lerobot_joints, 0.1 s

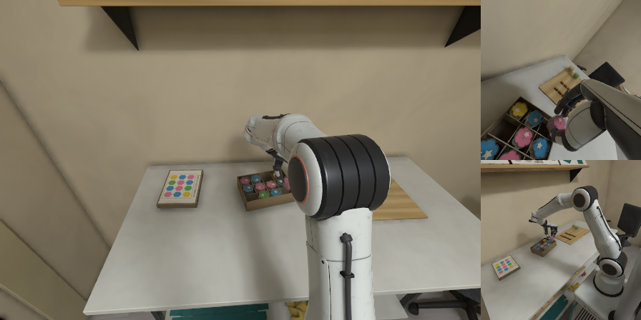R joints -6 23 93 -67 79 81, 670 -75 118, 1 -5 -100, 21 -98 5, 35, tips 22 37 176, 34 91 178, 9 96 178, -14 61 79, -32 60 72. Torso joints 418. Base. Camera 29 152 699, 80 -4 -60, -5 -100 0
{"j1.pos": -6.5, "j2.pos": 23.3, "j3.pos": 92.7, "j4.pos": -66.6, "j5.pos": 79.3, "j6.pos": 80.8, "grip.pos": 26, "thumb_x.pos": 22.1, "thumb_y.pos": 37.2, "thumb_z.pos": 176.4, "index_x.pos": 33.8, "index_y.pos": 91.4, "index_z.pos": 177.6, "middle_x.pos": 8.7, "middle_y.pos": 96.5, "middle_z.pos": 177.8, "ring_x.pos": -14.1, "ring_y.pos": 60.7, "ring_z.pos": 79.4, "little_x.pos": -31.5, "little_y.pos": 59.8, "little_z.pos": 72.4, "t1.pos": 418.3, "forward.pos": 0.0, "left.pos": 0.0, "turn_left.pos": 0.0}

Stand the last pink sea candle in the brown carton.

{"j1.pos": -6.5, "j2.pos": 24.4, "j3.pos": 93.0, "j4.pos": -66.9, "j5.pos": 78.3, "j6.pos": 82.3, "grip.pos": 15, "thumb_x.pos": 21.6, "thumb_y.pos": 43.7, "thumb_z.pos": 175.4, "index_x.pos": 33.3, "index_y.pos": 90.9, "index_z.pos": 177.6, "middle_x.pos": 8.7, "middle_y.pos": 92.5, "middle_z.pos": 176.8, "ring_x.pos": -14.2, "ring_y.pos": 60.2, "ring_z.pos": 79.6, "little_x.pos": -31.0, "little_y.pos": 59.9, "little_z.pos": 72.5, "t1.pos": 418.2, "forward.pos": -0.2, "left.pos": -0.2, "turn_left.pos": 0.0}
